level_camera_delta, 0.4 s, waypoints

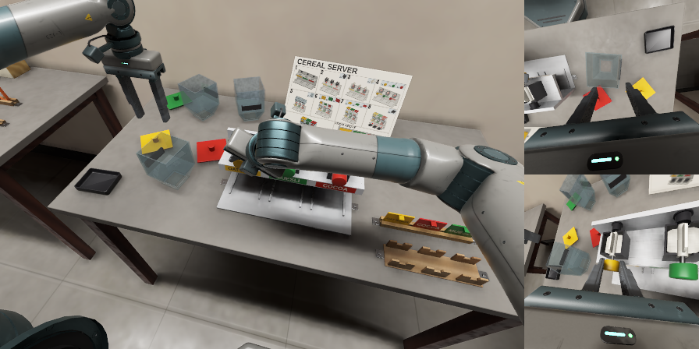R -56 474 467, -32 75 58, 84 51 -19, 34. L -297 407 580, 0 100 0, -97 0 23, 66. Base. Camera 639, 0 75 66, 100 0 0

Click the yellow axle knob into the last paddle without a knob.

R499501496501500500466 L500500500 B500500500
